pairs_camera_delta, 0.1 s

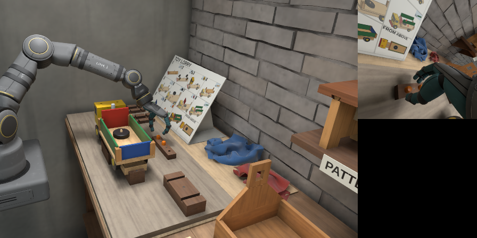R -77 42 1125, -6 91 40, 95 18 -27, 36, tips 12 15 105, 20 64 105, 5 64 105. Camera 576, 6 -91 -41

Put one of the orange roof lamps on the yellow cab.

position x=+0 y=+9 z=+3 rotation rx=+0.4 ry=-0.4 rz=+0.0 grip=-10 thumb thumb_x=+1 thumb_y=+6 thumb_z=-1 index index_x=+0 index_y=-4 index_z=+0 middle middle_x=+0 middle_y=-4 middle_z=+0
